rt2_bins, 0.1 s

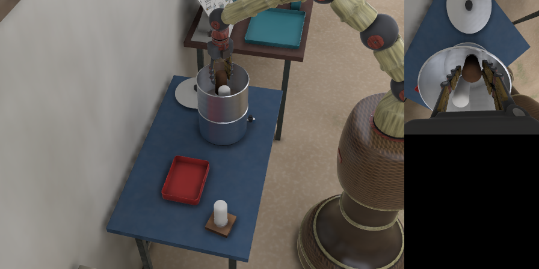R 661 -292 269, 0 0 -100, -87 -50 0, 57. Camera 685 1137 1531, 3 -66 -75, -100 0 -4

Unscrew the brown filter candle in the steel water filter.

0 128 128 128 128 128 90 145
